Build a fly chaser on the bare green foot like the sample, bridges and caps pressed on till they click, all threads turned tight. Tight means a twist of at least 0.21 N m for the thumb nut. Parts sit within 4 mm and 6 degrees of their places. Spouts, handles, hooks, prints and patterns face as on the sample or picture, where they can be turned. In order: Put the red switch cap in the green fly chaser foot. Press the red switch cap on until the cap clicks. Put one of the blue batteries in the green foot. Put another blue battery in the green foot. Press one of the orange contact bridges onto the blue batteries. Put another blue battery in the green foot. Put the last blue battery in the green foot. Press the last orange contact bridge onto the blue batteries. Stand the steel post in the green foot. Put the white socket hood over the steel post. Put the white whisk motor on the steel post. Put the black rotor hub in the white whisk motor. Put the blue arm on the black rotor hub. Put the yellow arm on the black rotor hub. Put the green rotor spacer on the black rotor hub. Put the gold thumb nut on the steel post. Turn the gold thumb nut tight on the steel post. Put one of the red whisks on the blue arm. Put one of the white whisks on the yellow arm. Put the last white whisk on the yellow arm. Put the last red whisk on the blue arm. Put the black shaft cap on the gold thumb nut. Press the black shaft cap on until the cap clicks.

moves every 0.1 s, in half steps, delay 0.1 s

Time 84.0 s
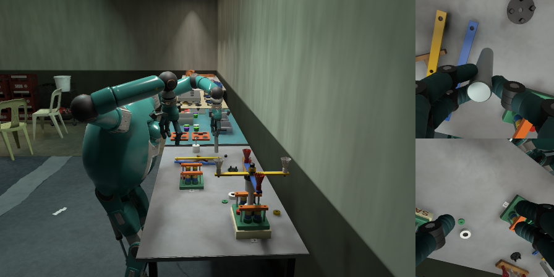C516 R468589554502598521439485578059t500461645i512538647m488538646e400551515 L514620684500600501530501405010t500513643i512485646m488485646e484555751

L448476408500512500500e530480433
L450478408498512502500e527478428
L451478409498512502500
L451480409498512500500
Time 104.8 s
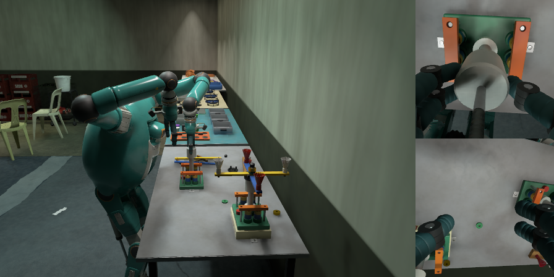C516 R468589555502598521472480594060t500461645i512537647m488538646e401551515 L482627633501600503506503400039t500527645i512470646m488472646e495549702

L500506500
hold
hold
L498518500
L498532500
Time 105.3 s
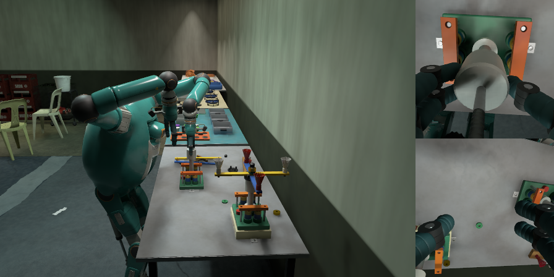C516 R468589555502598521472480594060t500461645i512537647m488538646e401551515 L482628633501600503506503400039t500527645i512470646m488472646e496550701

L500534500
L500528502
L500512502i500531489m500530489
L498502502
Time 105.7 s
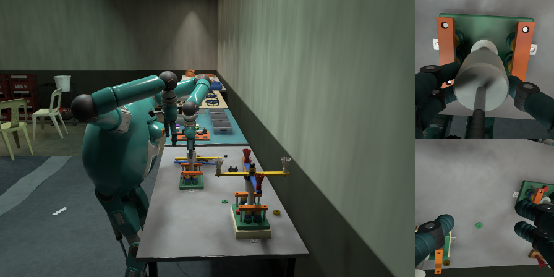C516 R468589555502598521472480594060t500461645i512537647m488538646e401551515 L482631633502600503506503400038t500527645i512471646m488472646e496552701

L500502502
hold
hold
hold
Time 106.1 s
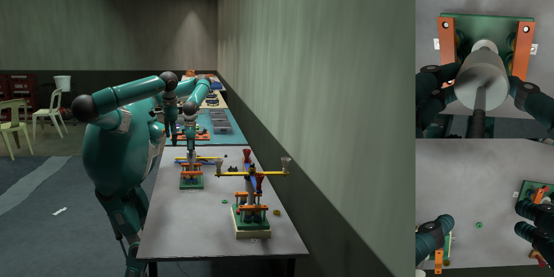C516 R468589555502598521472480594060t500461645i512537647m488538646e401551515 L482631633501600503506503400039t500527645i512471646m488472646e496552701

L500502500t500472488i500524493m500523493
Lt500490497i500508498m500508498
Lt500501500i500499500m500499500
L500498500t500502500i500498500m500498500
L500486500t500503500i500497500m500497500
L502468502t500503500i500496500m500496500
L514444510500496500500t500507500i500494500m500494500
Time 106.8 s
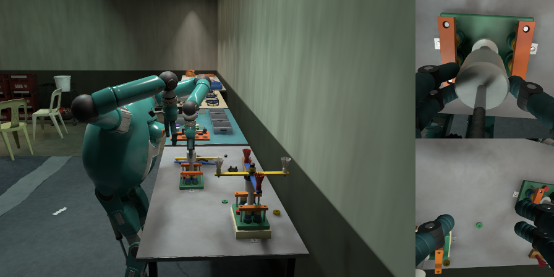C516 R468589555502598521472480594060t500461645i512537647m488538646e401551515 L482630633501600503506503400045t500530645i512468646m488469646e496551701

L529432523500488500500i500497500
L552460541500478500500t500504501m500497500
L571502554500468500500e499500559
L576530559500464500500e502516557
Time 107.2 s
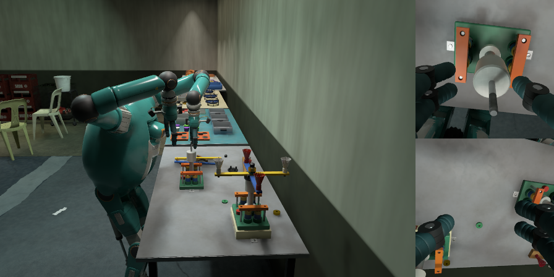C516 R468588555502598521472480594060t500461645i512537647m488538646e400551515 L489619638501600503515503401055t500536645i512464646m488464646e495546709

L574542559500464500500e504524552
L572548558498464500500e503528548
L569552554498464498500
L569550554500464498500
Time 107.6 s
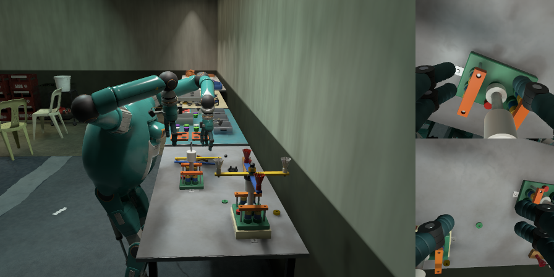C516 R468589555502598521472480594060t500461645i512537647m488538646e401551515 L505627650499600502541502409056t500537646i512464646m488464646e495551721

L571552556500464498500
L571552554500464498500
L569552554500464498500
L567554555500464498500
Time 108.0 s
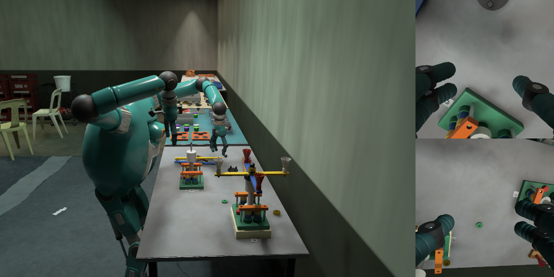C516 R468589555502598521472480594060t500461645i512537647m488538646e401551515 L521638662500600502564501424056t500537646i512464646m488464646e496558728

L567556555500466498500
L564558551500468500500
L559558546500472500500
L540550531500484498500
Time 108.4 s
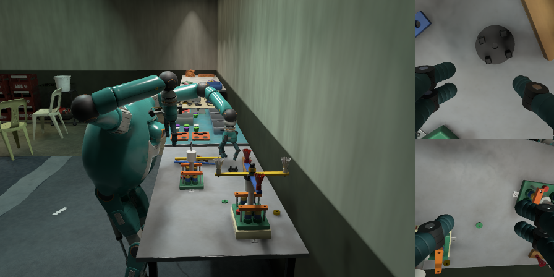C516 R468589555502598521472480594060t500461645i512537647m488538646e401551515 L535650674500600501582501443056t500537646i512464646m488464646e497567731

L521536516500494498500
L507520505
hold
hold
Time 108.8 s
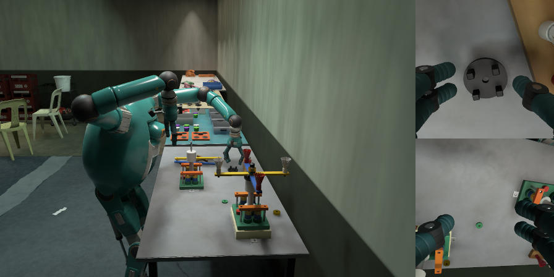C516 R468589555502598521472480594060t500461645i512537647m488538646e401551515 L542659678500600501586501450056t500537646i512464646m488464646e497572731

hold
L502514502t500496500i500504500m500504500
L503528504t500495499i500503500m500503500
L501532504t500484496i500512498m500512498
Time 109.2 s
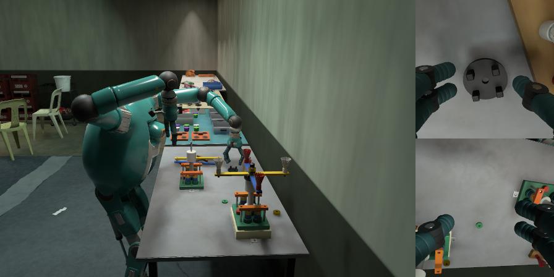C516 R468589555502598521472480594060t500461645i512537647m488538646e401551515 L542660679500600501586500450055t500536646i512464646m488465646e497573731

L500526502t500496499i500503500m500503500e503508493
L500516500t500502501m500500501
Lt500507502i500497501m500496501
hold
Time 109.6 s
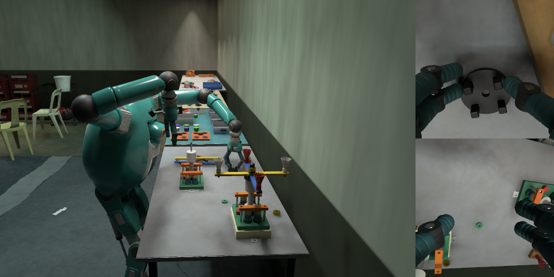C516 R468589555502598521472480594060t500461645i512537647m488538646e401551515 L542666679500600501586500450041t500528644i512470646m488471646e498575729

Lm500499500
Lt500496500i500504500m500505500
Lt500488500i500512500m500512500
Lt500496500i500503500m500503500
Lt500498500i500502500m500502500
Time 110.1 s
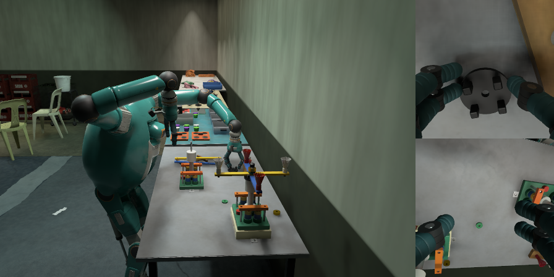C516 R468589555502598521472480594060t500461645i512537647m488538646e401551515 L542666679500600501586500450039t500529645i512472646m488472647e498575729

Lt500499499i500501500m500502499
Lt500492498i500506499m500507498
Lt500487497i500510498m500511498
Lt500484496i500511497m500513497
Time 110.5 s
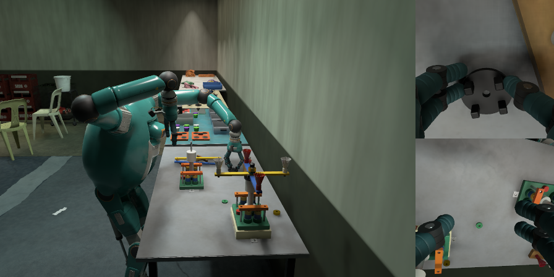C516 R468589555502598521472480594060t500461645i512537647m488538646e401551515 L542666679500600501586500450034t500526645i512476646m488474647e498575730

Lt500487496m500514497
Lt500488496i500505499m500517496
Lt500488496m500518495
hold
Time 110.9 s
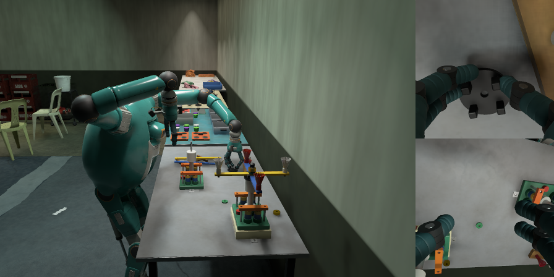C516 R468589555502598521472480594060t500461645i512537647m488538646e401551515 L542665679500600501586500450026t500522645i512487644m488472647e498575729

hold
L498484498
L493466493500504500500
L480442481500512500500
L466428470500522500500
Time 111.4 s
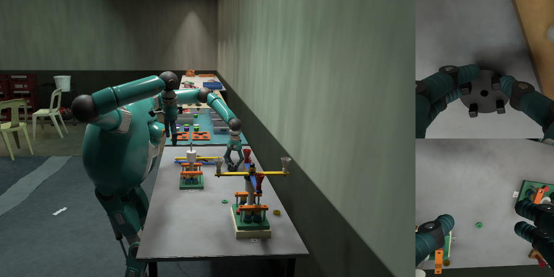C516 R468589555502598521472480594060t500461645i512537647m488538646e401551515 L541662678500600501586500449025t500522645i512488644m488472647e498573730

L459422463500530500500
L452428458500534500500
L451434456500536502500
L449436457500536502500
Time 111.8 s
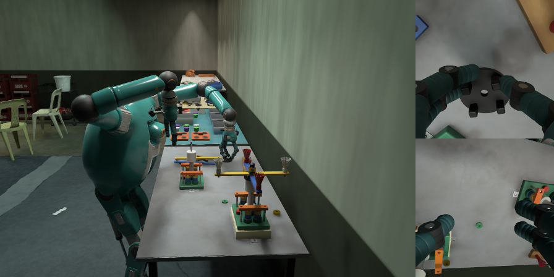C516 R468589555502598521472480594060t500461645i512537647m488538646e401551515 L532646671501600501573500432025t500522645i512488644m488472647e496564731

L449436455500538502500
L449436455500536500500
L447438453498536500500e494460479
L447438453498536502500
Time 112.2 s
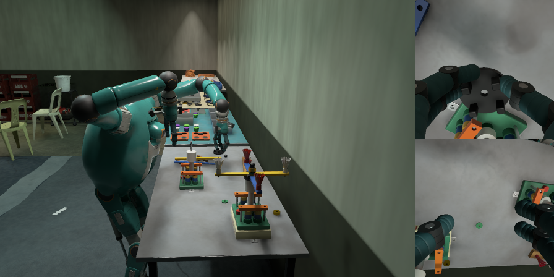C516 R468589555502598521472480594060t500461645i512537647m488538646e401551515 L521632661501600501551500414025t500522645i512488644m488472647e495556728

L448436453500536502500
L449438455500536502500
L449436455500536500500
L448438453500536500500
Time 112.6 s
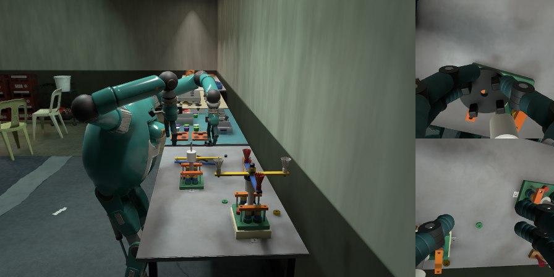C516 R468589555502598521472480594060t500461645i512537647m488538646e401551515 L509618651500600500525500403025t500522645i512488644m488472647e494548723

L447440453500536502500
L444444451500536502500
L439458446500532500500
L439478446500528500500
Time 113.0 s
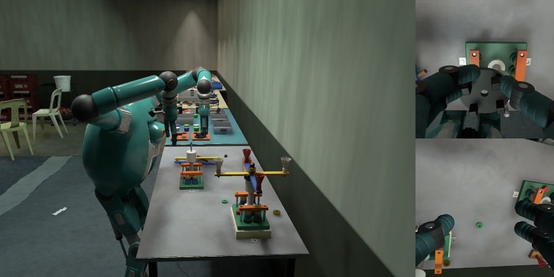C516 R468589555502598521472480594060t500461645i512537647m488538646e401551515 L497605641500600501498501400025t500522645i512488644m488472647e492542715

L459504465500518502500
L483522485
L495522497
L500508500498500500500
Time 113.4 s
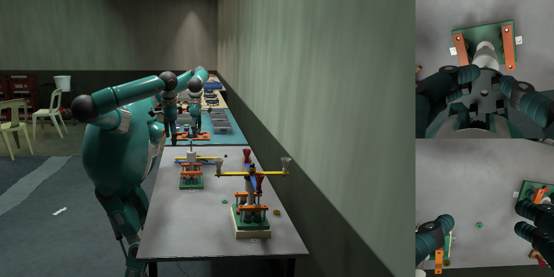C516 R468589555502598521472480594060t500461645i512537647m488538646e401551515 L488604633500600501484501401025t500522645i512488644m488472647e492541707

hold
hold
L500504500502500502500
L500508498505500503500e498496488
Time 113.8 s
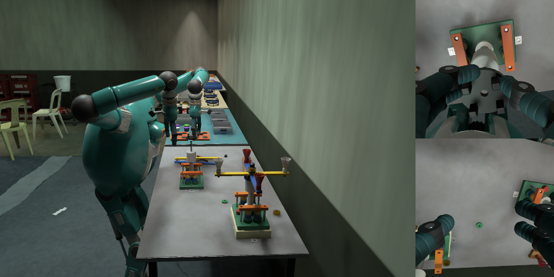C516 R468589555502598521472480594060t500461645i512537647m488538646e401551515 L488605633500600500484500401025t500522645i512488644m488472647e493542706

L500510498505500503500e500500488
L498510498e501502492
L498516500502500502500
L500518500
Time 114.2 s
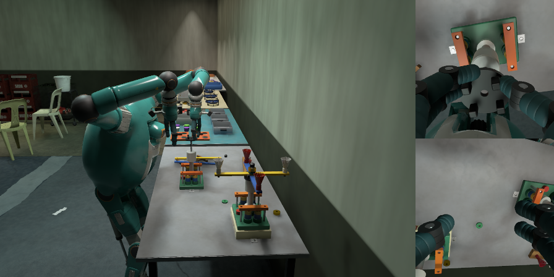C516 R468589555502598521472480594060t500461645i512537647m488538646e401551515 L488607632498600503484503401025t500522645i512488644m488472647e493542705

L500514500t500489497
hold
hold
hold
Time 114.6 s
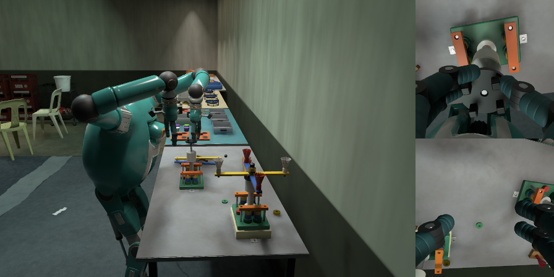C516 R468589555502598521472480594060t500461645i512537647m488538646e401551515 L488610632497600504484503401025t500522645i512488644m488472647e493543704

L500522500
L500544500
L500552500
L500548502
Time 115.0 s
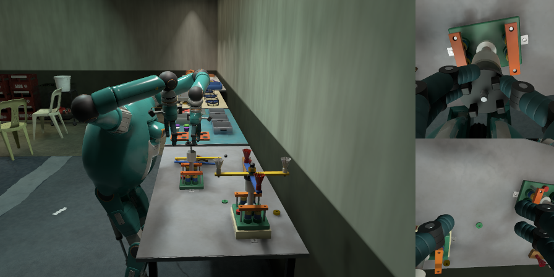C516 R468589555502598521472480594060t500461645i512537647m488538646e401551515 L488615632498600504484503401025t500522645i512488644m488472647e494545704

L498536500
L498520500
L500508500
hold
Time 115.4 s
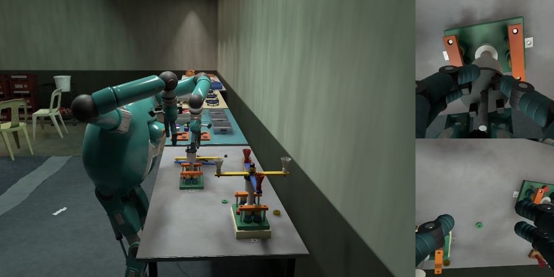C516 R468589555502598521472480594060t500461645i512537647m488538646e401551515 L488623633498600504484503401025t500522645i512488644m488472647e496549703

hold
Lt500495499m500510498
Lt500499500m500501500
Lt500502500i500498500m500498500
L500498500t500503500i500497500m500497500
L500486500t500504500i500495501m500496500
L500466502t500508500i500487502m500493500
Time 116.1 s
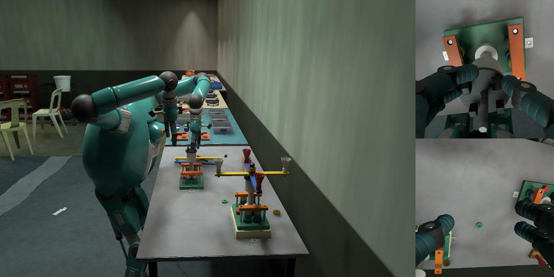C516 R468589555502598521472480594060t500461645i512537647m488538646e401551515 L488622633497600504484503401030t500525646i512486644m488470648e496550703

L495438507t500509500i500484502m500495499
L487420519i500486502m500499500
L469436542i500491501m500502499
L454468568t500501500e483470564
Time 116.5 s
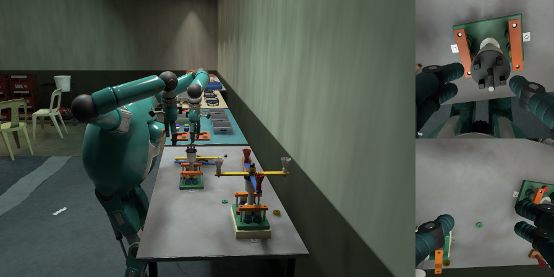C516 R468589555502598521472480594060t500461645i512537647m488538646e401551515 L485609636498600503484503401048t500534646i512471646m488465647e493543706

L448500579i500497500e485482570
L450522572e489496563
L464530549
L480530526
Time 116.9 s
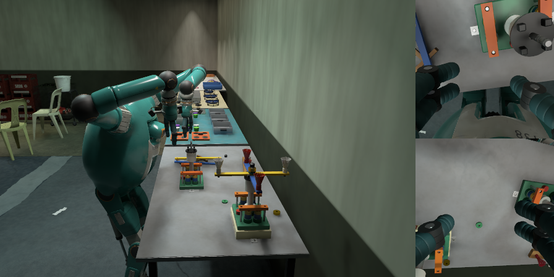C516 R468588555502598521472480594060t500461645i512537647m488538646e400551515 L475610651498600503484503401050t500534646i512467646m488467646e490539720

L494516509
L500506502
hold
hold
hold
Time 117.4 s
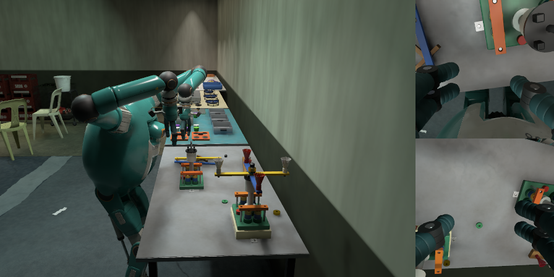C516 R468589555502598521472480594060t500461645i512537647m488538646e401551515 L474613654498600504484503401050t500534646i512467646m488467646e491541723

B499498500
B498493500
B498488500
B497484500
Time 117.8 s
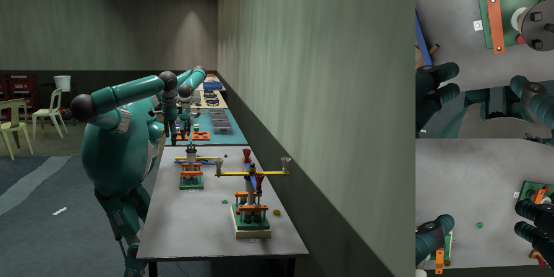C516 R468588554502598521472481594060t500461645i512537647m488538646e400551514 L473613652498600504484503401050t500534646i512467646m488467646e490541722

B495480500
B494476500
B494473500
B494470500
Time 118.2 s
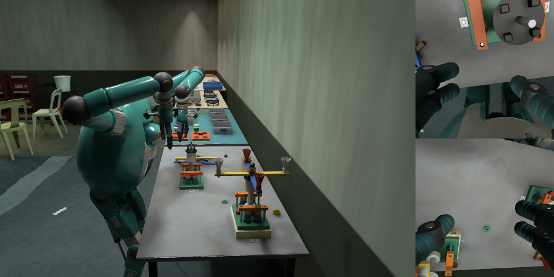C516 R464588544502598521472480594060t500461645i512537647m488538646e397551506 L470613643498600504484503401050t500534646i512467646m488467646e487541714

B493467500
B492465500
B492464500
B492463500
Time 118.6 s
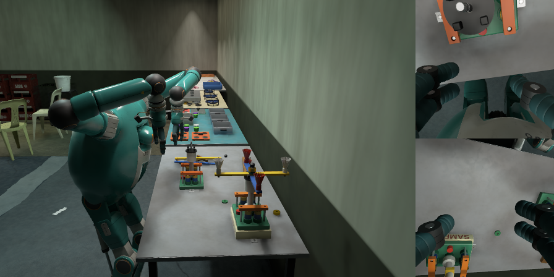C516 R460589530502598521472480594060t500461645i512537647m488538646e392551492 L465613629498600504484503401050t500534646i512467646m488467646e482541700

L500500500 B491463500
B491463500
B492464500
B493466500
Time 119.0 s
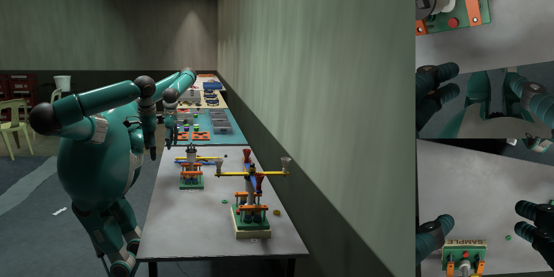C516 R454589514502598521472480594060t500461645i512537647m488538646e386551476 L459613613498600504484503401050t500534646i512467646m488467646e477541684

B493469500
B494471500
B494474500
B495478500
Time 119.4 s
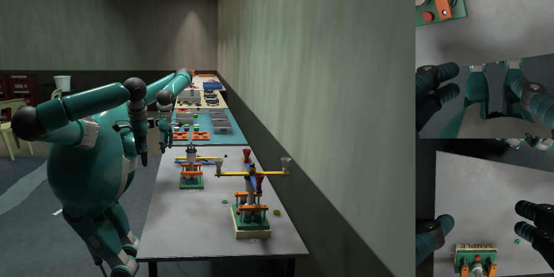C516 R449589501502598521472480594060t500461645i512537647m488538646e382551462 L454613600498600504484504401050t500534646i512467646m488467646e472541670

B496482500
B497486500
B498491500
B499496500
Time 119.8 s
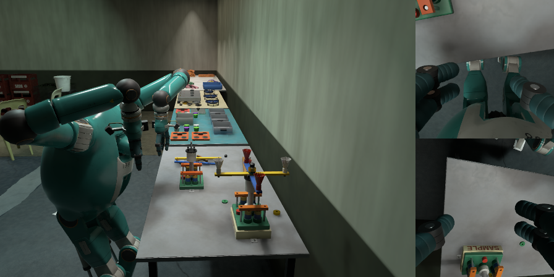C516 R446589494502598521472480594060t500461645i512537647m488538646e379551454 L452613592498600504484504401050t500534646i512467646m488467646e469541662

hold
hold
hold
hold
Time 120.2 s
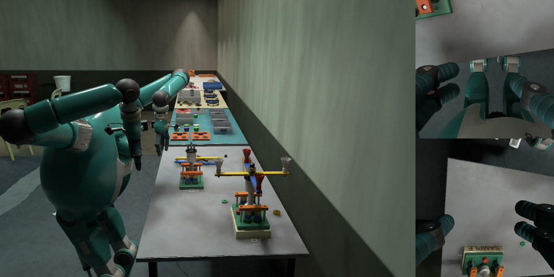C516 R446589494502598521472480594060t500461645i512537647m488538646e378551453 L451613592498600504484503401050t500534646i512467646m488467646e468541661

L500498500t500499500i500501500
L499484504t500495500i500505500m500505500
L497474515
L497480547t500495500i500505500m500505500
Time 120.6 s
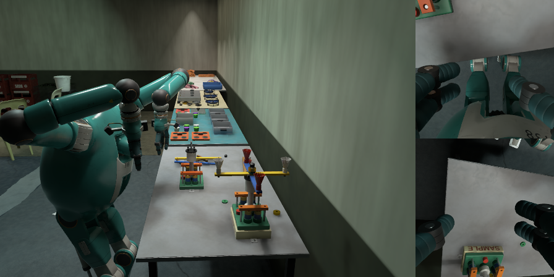C516 R446589493502598521472480594060t500461645i512537647m488538646e378551453 L451611593498600504484503401046t500532646i512469646m488469646e468540662

L501496581500498500500t500498500i500501500m500501500
L521516592500496502500t500493498i500505499m500504499
L541532590500494502500t500497499i500502500m500502500e467530598
L545540589500494502500t500493498i500505499m500506499e460532593
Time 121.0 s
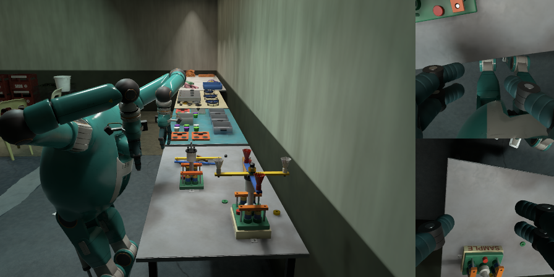C516 R446589493502598521472480594060t500461645i512537647m488538646e378551453 L454611609497600503486503401036t500526645i512473646m488473646e463542678

L541538590500494500500t500502501i500499501m500500501e453532588
L534538593500494500500t500503501e444528584
L526542595
L518540596500496500500i500499500m500499500
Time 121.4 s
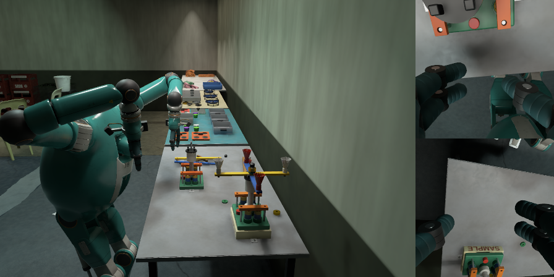C516 R446589493502598521472480594060t500461645i512537647m488538646e378551453 L462620630496600502490502400035t500526645i512474647m488474647e453549698

L512542595502494500500
L514544595502494500500
L519544592500494502500
L533544590
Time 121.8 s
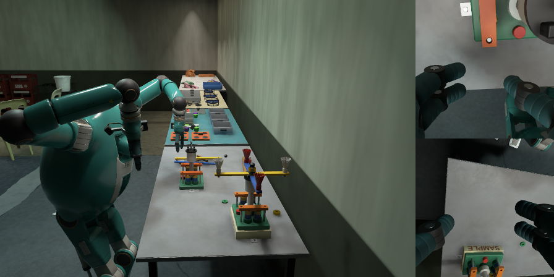C516 R446589493502598521472480594060t500461645i512537647m488538646e378551453 L466630651495600502494502400037t500528645i512473647m488474647e438555713

L544544585500496500500
L550544582500494500500
L554544582500494500500
L558544581502494500500
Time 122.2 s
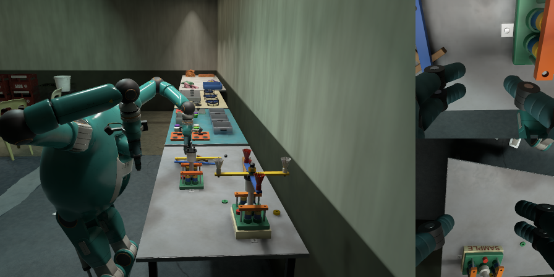C516 R446589493502598521472480594060t500461645i512537647m488538646e378551453 L476639669494600501498501400037t500528645i512473647m488474647e429558718

L559544579502494500500
L561544574500494500500e527510493
L563546568500496500500
L568548561500496500500
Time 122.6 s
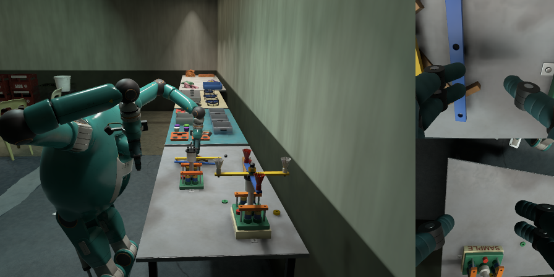C516 R446589493502598521472480594060t500461645i512537647m488538646e378551453 L489649686493600500503500400037t500528645i512473647m488474647e432561718

L563552553
L547544536
L530532517
L513516504
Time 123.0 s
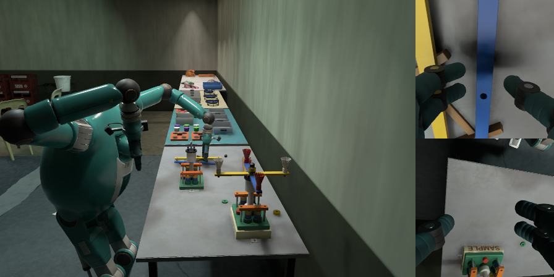C516 R446589493502598521472480594060t500461645i512537647m488538646e378551453 L501659695492600500504500400037t500528645i512473647m488474647e441567714

hold
L500500500
hold
L500504500t500496500i500504500m500504500
L500516498498498500500t500495500i500505500m500505500
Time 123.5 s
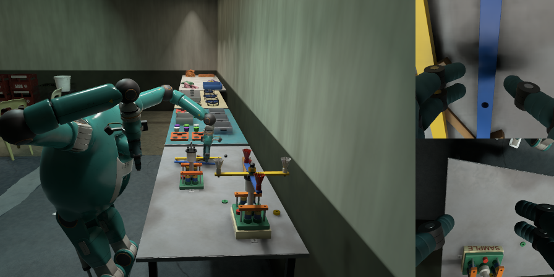C516 R446589493502598521472480594060t500461645i512537647m488538646e378551453 L502661696493600500504500400037t500528645i512473647m488474647e442568713

L501530496496498501500i500505500m500505500
L501532496494498499500t500495500i500505500m500505500
L500526498t500495500i500505500m500505500
L500516500498500500500i500505500m500505500
